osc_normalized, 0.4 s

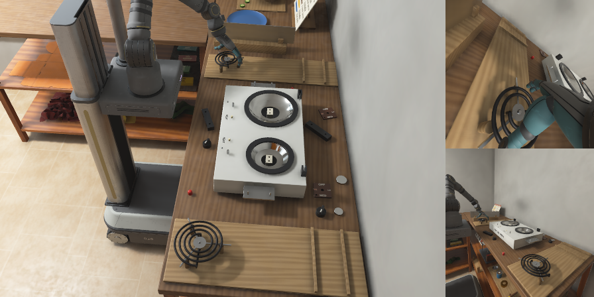R 361 265 56, -11 7 -99, 83 -54 -13, 81, tips 14 -31 90, 18 110 89, 3 111 91. Base. Camera 481 -1247 1140, -6 67 -74, 100 9 0

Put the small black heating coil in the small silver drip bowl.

[-0.007, -0.022, -0.020, -0.034, -0.152, 0.127, -1.00, -0.026, 0.032, 0.029, -0.001, -0.029, 0.029, 0.000, -0.030, 0.025, 0.000, 0.000, 0.000]
